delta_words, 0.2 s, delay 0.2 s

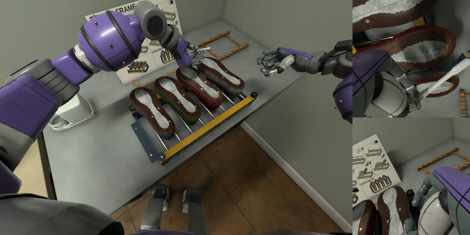R 308 343 384, -82 57 -5, -2 5 100, 13, tips 17 27 107, 17 67 108, 6 44 74, -10 40 66. L 76 323 448, 70 26 66, -15 -85 50, 0, tips 16 -38 124, 21 -52 125, 4 -52 125, -12 -50 121. Base. Head 6 63. Camera 536, 0 89 45, 100 0 0

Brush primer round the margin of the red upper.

R right 0t500500500i500500500m500500500r500500500 L right 1 down 10 near 2 tipaway 0t501465482i497524487m500507497r501505497 B500500500 E500500
